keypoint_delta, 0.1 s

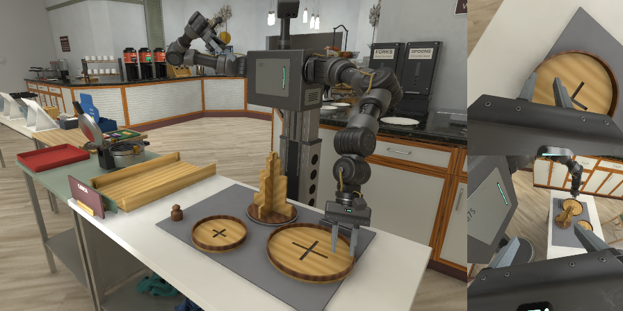R -31 8 1383, 58 62 -53, -46 -29 -84, 110. L 281 496 650, -13 93 -34, -95 -2 32, 34. Base. Camera 561, -1 33 94, 100 2 0

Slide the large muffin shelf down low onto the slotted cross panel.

R500500500 L513500503495499502493500497 B500500500
